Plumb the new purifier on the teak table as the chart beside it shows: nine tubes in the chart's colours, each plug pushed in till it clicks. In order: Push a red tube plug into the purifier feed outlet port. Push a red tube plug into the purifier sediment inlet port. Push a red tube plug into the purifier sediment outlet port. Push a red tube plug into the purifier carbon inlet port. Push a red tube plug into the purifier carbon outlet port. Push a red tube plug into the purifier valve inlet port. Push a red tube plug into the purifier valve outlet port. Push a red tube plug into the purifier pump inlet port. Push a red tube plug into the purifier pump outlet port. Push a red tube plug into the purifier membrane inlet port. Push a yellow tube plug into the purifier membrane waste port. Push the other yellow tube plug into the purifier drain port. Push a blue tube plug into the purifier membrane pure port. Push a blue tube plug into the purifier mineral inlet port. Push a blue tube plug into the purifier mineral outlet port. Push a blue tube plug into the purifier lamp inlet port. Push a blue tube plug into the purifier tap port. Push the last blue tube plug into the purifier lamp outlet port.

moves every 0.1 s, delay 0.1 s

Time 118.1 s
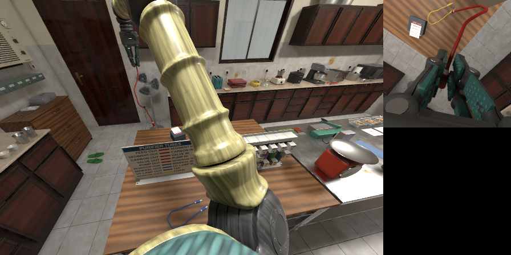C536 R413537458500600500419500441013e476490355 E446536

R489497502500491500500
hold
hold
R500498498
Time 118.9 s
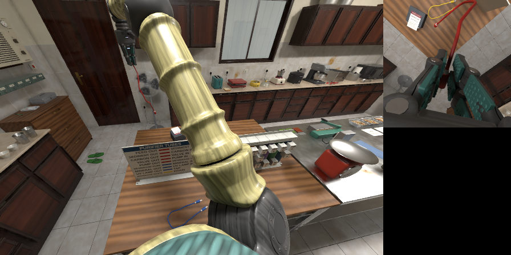C536 R410536459500600500424500434013e475493358 E446536

hold
hold
hold
hold
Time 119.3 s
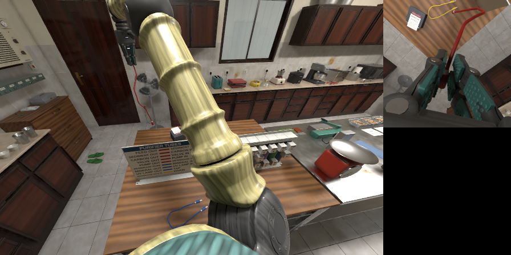C536 R410536459500600500424500435013e474493358 E446536

hold
hold
hold
hold
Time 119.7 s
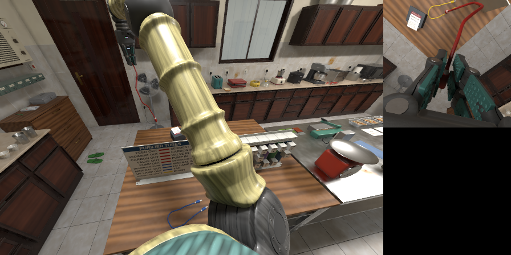C536 R410536459500600500424500435013e474493358 E446536

hold
hold
hold
hold
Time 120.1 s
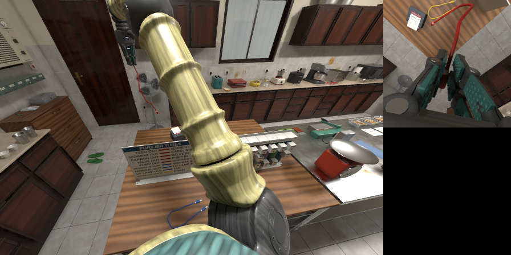C536 R410536459500600500424500435013e474493358 E446536

hold
hold
hold
hold
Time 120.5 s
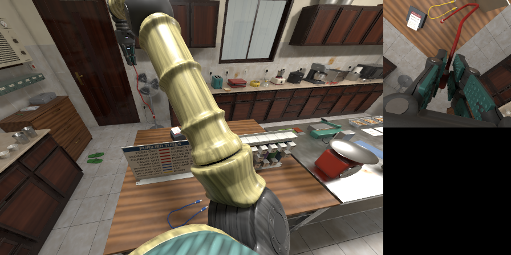C536 R410536459500600500424500435013e474493358 E446536

hold
hold
hold
hold
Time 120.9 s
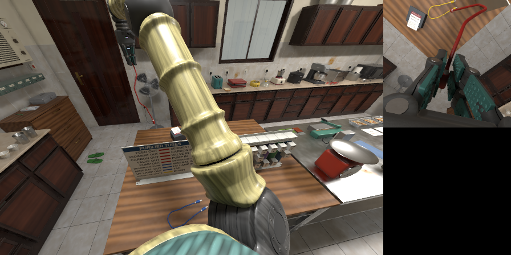C536 R410536459500600500424500435013e474493358 E446536

hold
hold
hold
hold
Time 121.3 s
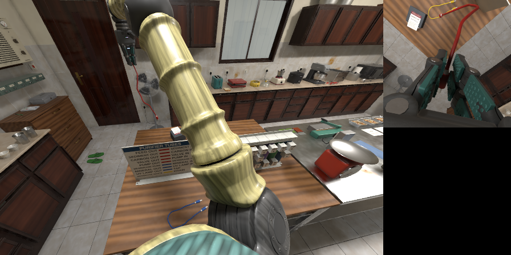C536 R410536459500600500424500435013e474493358 E446536

hold
hold
hold
hold
